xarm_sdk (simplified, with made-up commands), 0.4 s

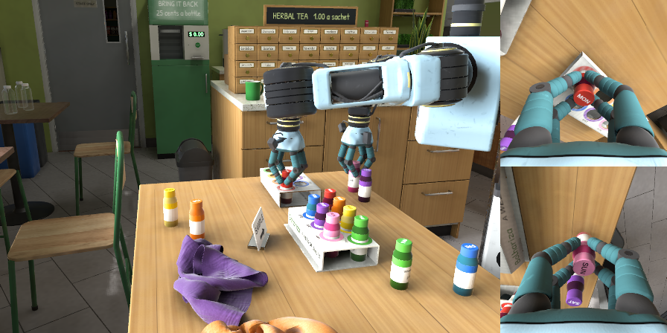R 293 -79 65, 0 0 -100, -63 -78 0, 8, tips 19 -11 131, 19 13 131, -19 12 130, -19 -10 131. L 427 104 73, 0 0 -100, 100 -10 0, 3, tips 20 8 130, 19 -11 130, -19 -9 130, -19 11 130. Base. Camera -8 1095 436, 46 -84 -29, -87 -49 0
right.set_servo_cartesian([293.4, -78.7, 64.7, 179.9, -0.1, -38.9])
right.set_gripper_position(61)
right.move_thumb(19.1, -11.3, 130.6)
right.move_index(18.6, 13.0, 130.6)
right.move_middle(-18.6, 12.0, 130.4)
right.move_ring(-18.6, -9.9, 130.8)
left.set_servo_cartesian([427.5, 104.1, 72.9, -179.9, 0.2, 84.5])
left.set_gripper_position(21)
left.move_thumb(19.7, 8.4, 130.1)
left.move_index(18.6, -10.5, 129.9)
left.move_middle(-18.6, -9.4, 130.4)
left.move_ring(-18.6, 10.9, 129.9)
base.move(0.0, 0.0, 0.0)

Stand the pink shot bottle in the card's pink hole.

right.set_servo_cartesian([293.3, -79.0, 85.9, 179.9, -0.1, -38.9])
right.set_gripper_position(0)
right.move_thumb(18.3, -5.7, 128.2)
right.move_index(18.6, 4.8, 127.5)
right.move_middle(-18.6, 4.7, 128.1)
right.move_ring(-18.6, -1.5, 127.5)
left.set_servo_cartesian([427.3, 104.1, 73.5, -179.8, 0.2, 84.5])
left.set_gripper_position(0)
left.move_thumb(18.7, 7.9, 128.6)
left.move_index(18.6, -6.6, 127.4)
left.move_middle(-18.6, -4.5, 127.4)
left.move_ring(-18.6, 6.9, 127.4)
